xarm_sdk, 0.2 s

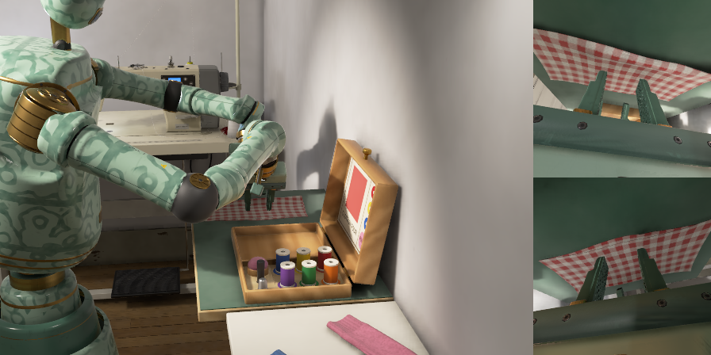R 529 -18 38, -1 42 -91, -100 3 2, 40. L 530 80 39, 0 -54 -84, 100 -2 1, 40. Base. Camera 327 -1482 619, 14 93 -33, 99 -15 0
right.set_servo_cartesian([528.8, -18.5, 37.9, 178.6, 24.9, -92.3])
right.set_gripper_position(309)
left.set_servo_cartesian([530.2, 80.2, 38.6, 179.5, 32.6, 88.6])
left.set_gripper_position(309)
base.move(0.0, 0.0, 0.0)

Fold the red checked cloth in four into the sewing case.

right.set_servo_cartesian([527.2, -16.5, 19.2, 179.1, 25.0, -93.1])
left.set_servo_cartesian([530.9, 80.2, 20.0, 179.6, 32.6, 87.7])
